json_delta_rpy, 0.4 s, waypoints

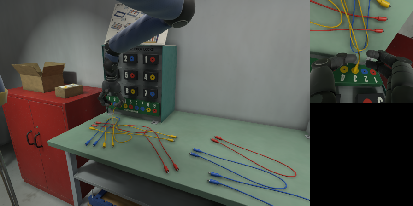R 795 63 104, 19 19 -96, -27 95 13, 22, tips 0 -23 159, 15 22 160, -15 22 160. Base. Camera -42 -608 464, 86 40 -31, 42 -91 1

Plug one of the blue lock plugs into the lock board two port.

{"arm": {"position": {"x": -48.5, "y": -10.7, "z": -0.3}, "rotation": {"roll": -9.1, "pitch": 0.8, "yaw": 39.2}, "thumb": {"thumb_x": 0.0, "thumb_y": -0.1, "thumb_z": 0.5}, "index": {"index_x": 0.0, "index_y": -0.1, "index_z": 0.1}, "middle": {"middle_x": 0.0, "middle_y": 0.1, "middle_z": -0.1}}, "base": {"forward": 0.2, "left": 0.0, "turn_left": 0.0}}
